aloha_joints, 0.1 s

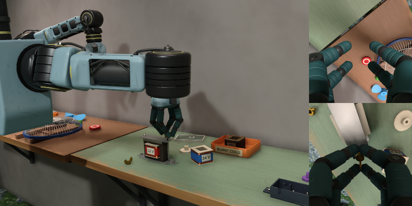R joints 72 77 -72 124 87 -93 66, 391 -296 101, 0 0 -100, 94 -33 0, 0, tips 19 -9 130, 19 5 130, -19 7 131, -19 -6 131. L joints 105 30 -82 97 -74 103 -148, 440 80 256, 0 0 -100, -79 61 0, 26, tips 19 21 131, 19 -21 131, -19 -21 131, -19 21 131. Torso joints 639. Base. Camera -332 -894 367, 73 65 -18, 65 -75 -6
[1.840, 0.523, -1.427, 1.697, -1.299, 1.805, -2.579, 0.23, 0.019, 0.021, 0.131, 0.019, -0.021, 0.131, -0.019, -0.021, 0.131, -0.019, 0.021, 0.131, 1.265, 1.335, -1.258, 2.161, 1.517, -1.618, 1.154, 0.00, 0.019, -0.009, 0.130, 0.019, 0.005, 0.130, -0.019, 0.007, 0.131, -0.019, -0.006, 0.131, 0.639, 0.000, 0.000, 0.000]

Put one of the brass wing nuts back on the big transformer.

[1.840, 0.523, -1.427, 1.697, -1.299, 1.805, -2.578, 0.23, 0.019, 0.021, 0.131, 0.019, -0.021, 0.131, -0.019, -0.021, 0.131, -0.019, 0.021, 0.131, 1.263, 1.334, -1.258, 2.157, 1.515, -1.616, 1.152, 0.00, 0.019, -0.001, 0.126, 0.019, -0.008, 0.123, -0.019, -0.010, 0.123, -0.019, 0.010, 0.123, 0.639, 0.000, 0.000, 0.000]
